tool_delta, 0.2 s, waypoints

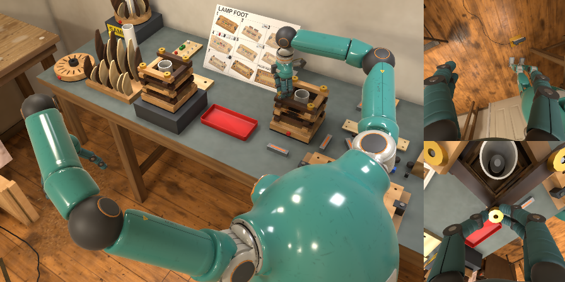R 213 924 1115, 1 100 0, 29 0 -96, 17, tips 0 -17 145, 12 16 146, -12 18 146. L -391 754 601, 0 100 1, 84 -1 54, 126, tips 0 75 145, 12 -74 147, -12 -74 147. Base. Camera 1112, -4 73 69, 100 5 0

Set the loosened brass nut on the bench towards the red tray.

R498500500500500441485t500517493i500490496m500485494 L500500500 B500500500
